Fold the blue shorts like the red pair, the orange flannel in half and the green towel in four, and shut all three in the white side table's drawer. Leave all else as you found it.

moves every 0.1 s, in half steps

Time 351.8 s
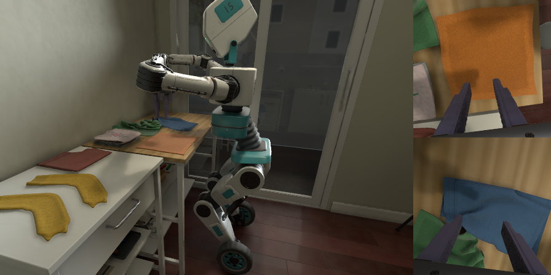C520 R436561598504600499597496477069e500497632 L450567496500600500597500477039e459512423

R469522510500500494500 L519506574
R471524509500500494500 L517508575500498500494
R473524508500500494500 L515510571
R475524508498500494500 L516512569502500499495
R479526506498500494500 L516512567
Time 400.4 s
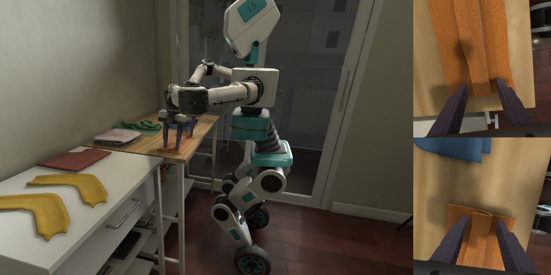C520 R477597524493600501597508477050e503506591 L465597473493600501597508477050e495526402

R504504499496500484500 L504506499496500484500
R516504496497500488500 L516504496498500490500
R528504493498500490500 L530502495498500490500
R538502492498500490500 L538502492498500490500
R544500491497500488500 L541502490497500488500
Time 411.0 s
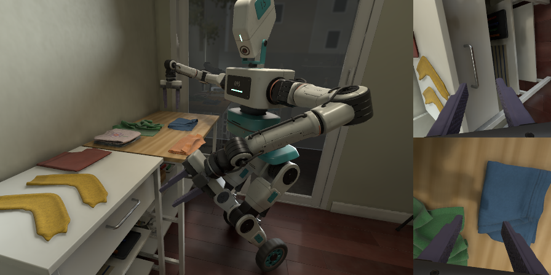C520 R447571581499600500598501478068e500523631 L478598382427567516565575485050e596522377

R508500516500504500500 L483500511 B500500507
R508500514 L485500510500504500500 B500500505
R507500512500504500500 L487500510 B500500504
R504500511 L490500508
R503500507 L493500505500502500500
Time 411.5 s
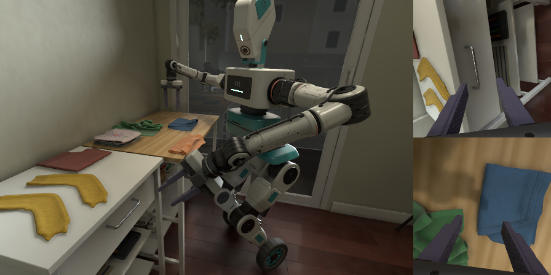C520 R448571583499600500597501477068e501526632 L477598383427567517565575485050e594522377

R502500506 L493500505
R501500504
L499500503
hold
L500500500
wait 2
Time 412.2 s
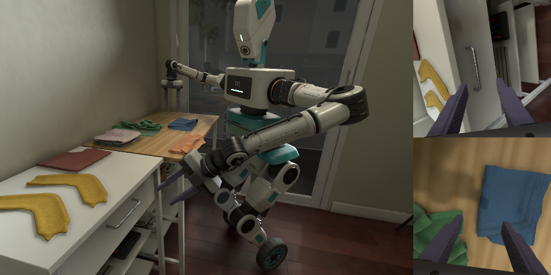C520 R448571584499600500597501477068e502526632 L476598383428567518565575484050e593522377

L496504500
L492508501501500502497
L484512502
L475518503501498504500
L469522504500498506500
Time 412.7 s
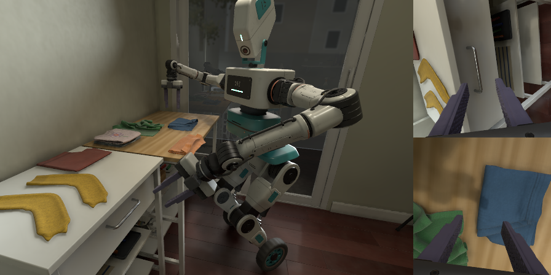C520 R448571584499600500597501477068e502526632 L472602384426565518563576485047e589524377

L467526502500498506495
L464528501500498506500
L465528503500498506497
L465528503502498506500
L465526503502498506500
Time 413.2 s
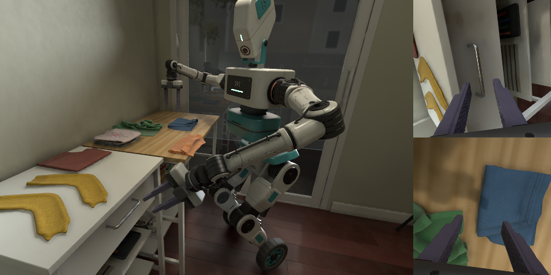C520 R448571584499600500597501477068e502526632 L462609385422561518559580487039e581532377

L469524504500500506500
L473520502500500506497
L481514501
L488508503501498502500
L494504500
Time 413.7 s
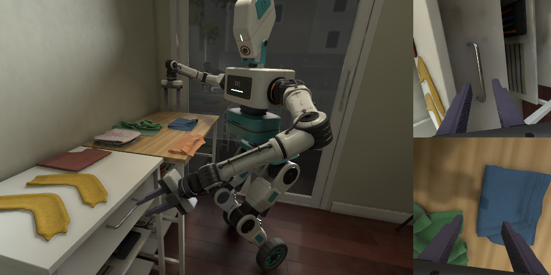C520 R448571584499600500597501477068e502526632 L456613386420558518556582488036e577540379

hold
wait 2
L499502503
L495504504
L488510507499502503500
L480514510500502504496e491536510
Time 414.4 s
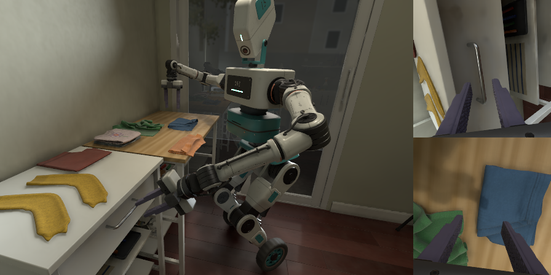C520 R448571584499600500597501477068e502526632 L455614386420557518555582487036e576542380

L477518511501502504500e488542513
L475520512501502504494e484540515
L471520514e481536516
L470520512500500504500
L471518509500500504500
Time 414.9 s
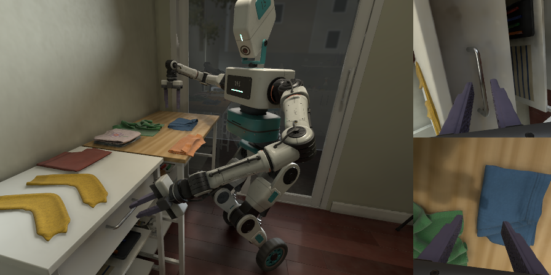C520 R448571584499600500597501477068e502526632 L447620390418554520552584487030e571553384

L471520509
L469518510501500502500
L471520509
L472516505
L475514503
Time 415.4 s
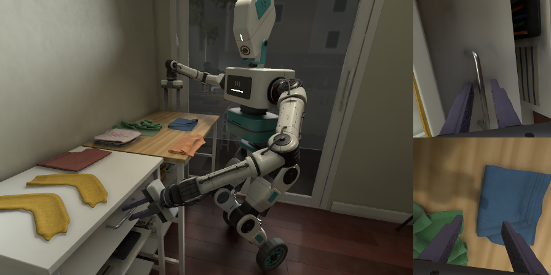C520 R448571584499600500597501477068e502526632 L440625392417553520551585487030e563559390

L484510504
L490508502
L490508502
L490508502
hold
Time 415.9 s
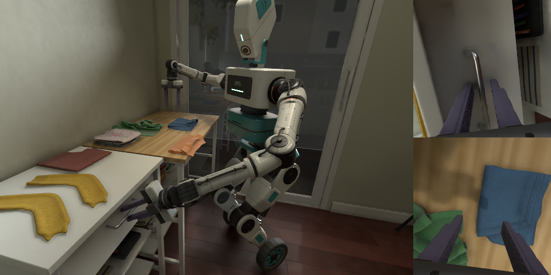C520 R448571584499600500597501477068e502526632 L439625393417552520550586487030e562561391

hold
L490508502499500498470
L493506503
L496504501
L497502503
hold
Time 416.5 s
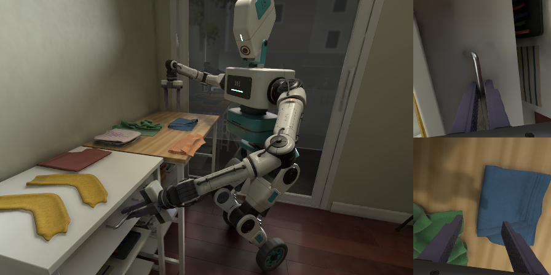C520 R448571584499600500597501477068e502526632 L438626393417552520550585487013e562560391

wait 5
L503502501
L504502500
L510502498
L518502497
L528502495
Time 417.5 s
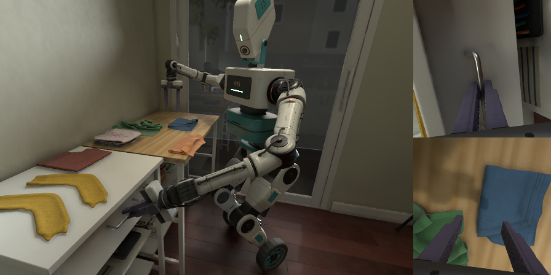C520 R448571584499600500597501477068e502526632 L439626393417552520551585488010e563560390

L538502492
L542502492
L541502490
L541502490
L541502490
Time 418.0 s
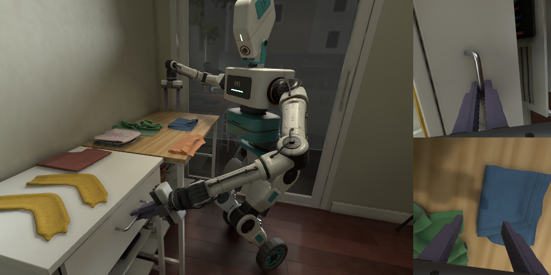C520 R448571584499600500597501477068e502526632 L446625391417552520551585488010e571560387

L541502490
L543502489
L543502489
L543502489
L541502488
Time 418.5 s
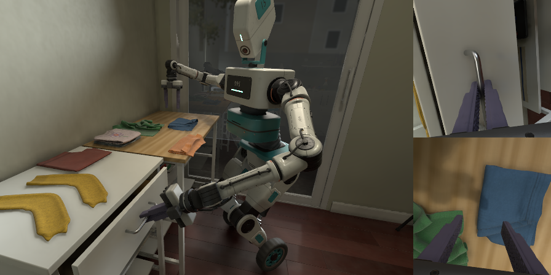C520 R448571584499600500597501477068e502526632 L456625389417552520550586488010e579559385

L541502488
L542502488
L544502487
L542502488
L542502488
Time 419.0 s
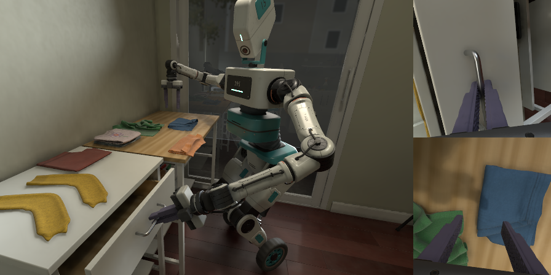C520 R448571584499600500597501477068e502526632 L464625387417552520550586488010e587559384

L542502488
L542502488
L542502486
L542502486
L540502486
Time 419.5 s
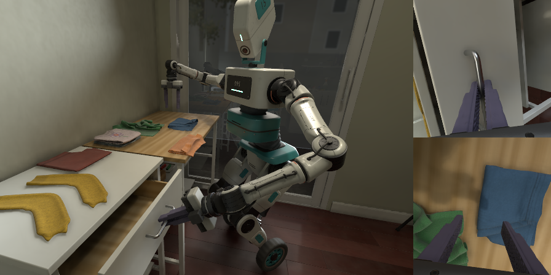C520 R448571584499600500597501477068e502526632 L472625385417552520550586488010e594558384

L535502486
L528502489
L522502489
L518502491
hold
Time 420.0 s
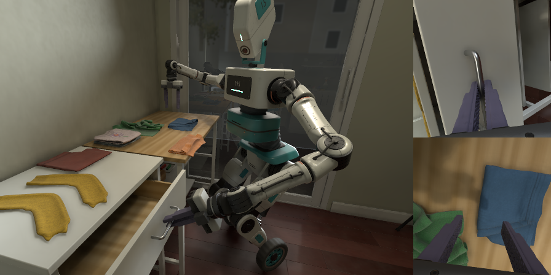C520 R448571584499600500597501477068e502526632 L476625384417552520550586488010e598557384

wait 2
L513502490
L518502491
L522502489
L523502489
L522502489
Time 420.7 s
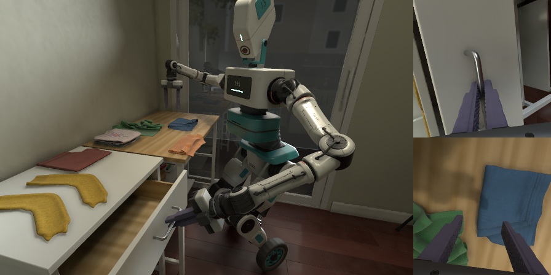C520 R448571584499600500597501477068e502526632 L478625384417552520550586488010e599557384

L522502489
L523502489
L523502489
L523502489
L522502489
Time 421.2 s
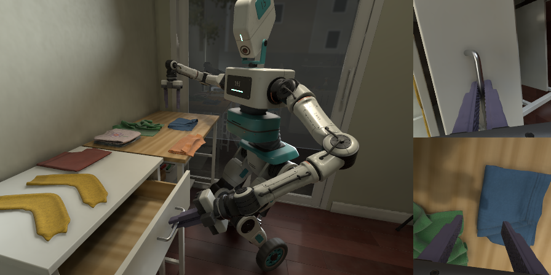C520 R448571584499600500597501477068e502526632 L481625383417552520550586488010e602556384

L522502489
L522502489
L523502489
L523502489
L523502489
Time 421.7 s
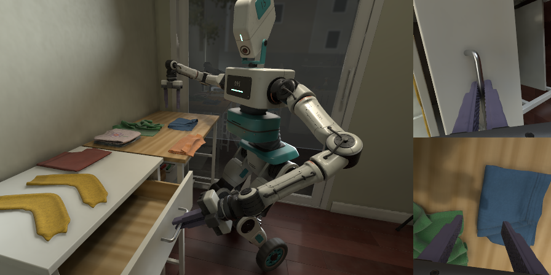C520 R448571584499600500597501477068e502526632 L483625383417552520550586488010e604555384

L521502487
L521502487
L523502487
L523502487
L521502487
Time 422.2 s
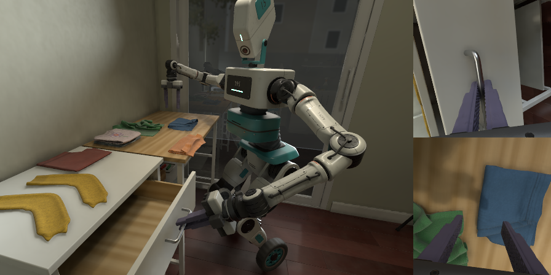C520 R448571584499600500597501477068e502526632 L487625382417552520550586488010e607556385

L521502487
L523502487
L523502487
L521502487
L521502487
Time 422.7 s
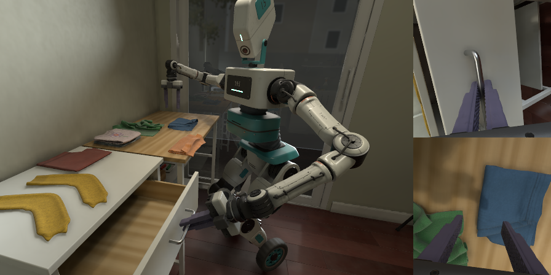C520 R448571584499600500597501477068e502526632 L490625381417552520550586488010e610556386

L521502487
L523502487
L523502487
L521502487
L519502488
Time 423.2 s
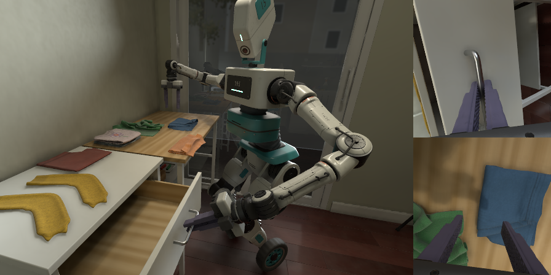C520 R448571584499600500597501477068e502526632 L493625380417552521550586488010e613557387

L521502487
L521502487
L521502487
L521502487497500499500
L521502487
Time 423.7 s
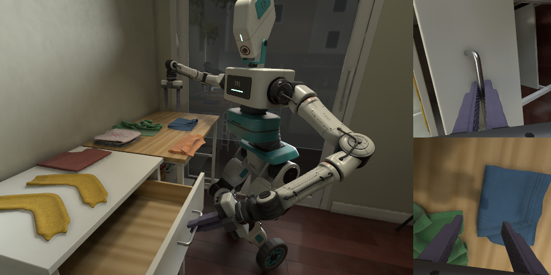C520 R448571584499600500597501477068e502526632 L496625380417552521550586488010e616558389

L521502487
L518502486
L518502486
L520502486
L521502487
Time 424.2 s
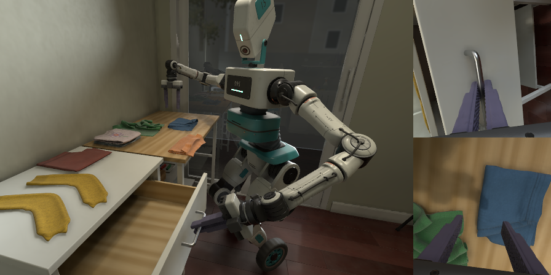C520 R448571584499600500597501477068e502526632 L499625379417552521550586489010e618558390

L520502486
L518502486
L520502486
L520502486
L520502486
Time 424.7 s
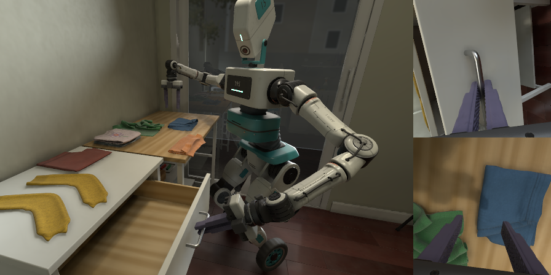C520 R448571584499600500597501477068e502526632 L502625378417552521550586489010e621559392

L518502486
L518502486
L520502486
L520502486
L520502486
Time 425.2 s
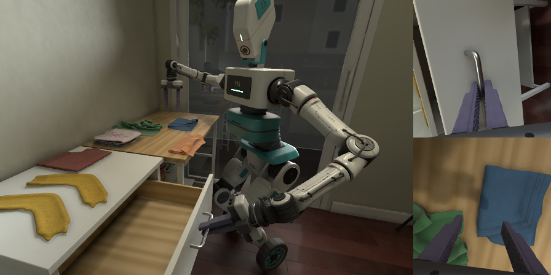C520 R448571584499600500597501477068e502526632 L505625377417552521550586489010e623560394

L520502486
L520502486
L518502486497500499500
L518502486
L520502486
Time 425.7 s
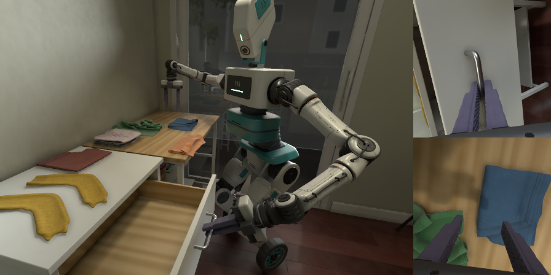C520 R448571584499600500597501477068e502526632 L508625377417552521550586489010e625561396

L520500486
L518500486
L518500486
L520500486
L520500486
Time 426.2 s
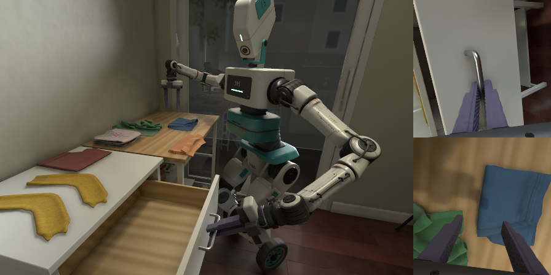C520 R448571584499600500597501477068e502526632 L511625376417552521550586489010e627562398

L518500486
L518500486
L518500486
L518500486
L520500486
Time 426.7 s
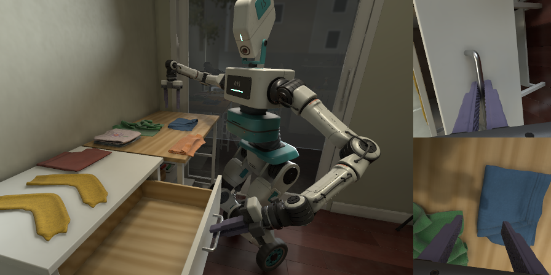C520 R448571584499600500597501477068e502526632 L514625376417552521550586489010e629564400

L524500484
L500500500500500500500
hold
hold
hold
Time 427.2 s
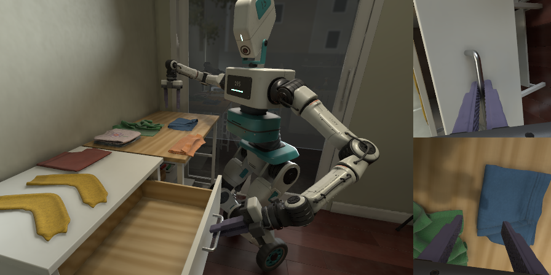C520 R448571583499600500597501477068e502526632 L514625376417551521550586489010e629565400

R501500502 L502500499
L500500500500500500500
R501500502
hold
hold
